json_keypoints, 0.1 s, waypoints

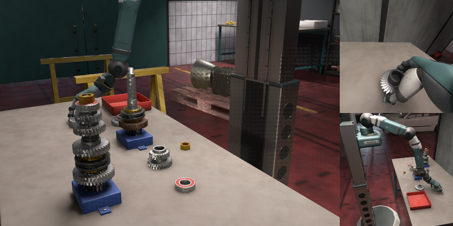R 595 -261 801, 35 22 -91, 53 -85 0, 72, tips 15 4 125, 21 90 126, 3 91 125. Base. Camera 983 873 1201, -54 -78 -31, -82 58 -2
{"arm": {"points": [552.3, -287.9, 910.2, 570.4, -222.4, 801.1, 618.8, -300.3, 800.9], "thumb": [14.6, 4.0, 124.6], "index": [21.1, 90.4, 126.0], "middle": [3.5, 91.1, 125.2]}, "base": [0.0, 0.0, 0.000]}

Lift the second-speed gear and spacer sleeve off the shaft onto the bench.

{"arm": {"points": [550.9, -287.6, 907.1, 567.7, -219.4, 798.0, 620.2, -303.3, 798.5], "thumb": [14.6, -0.6, 124.6], "index": [21.0, 95.1, 126.0], "middle": [3.1, 95.8, 124.9]}, "base": [-0.1, 0.0, -0.001]}
